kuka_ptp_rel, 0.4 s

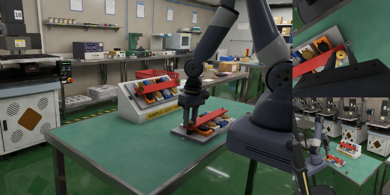R joints -24 33 120 0 27 -148, 332 121 67, 0 0 -100, 15 99 0, 35. Torso joints 527. Base. Camera -129 871 404, 66 -70 -27, -72 -69 3

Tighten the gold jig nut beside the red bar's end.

PTP_REL {A1 0.01, A2 0.20, A3 -0.09, A4 -0.12, A5 0.03, A6 -9.99}
GRIP(17.5)
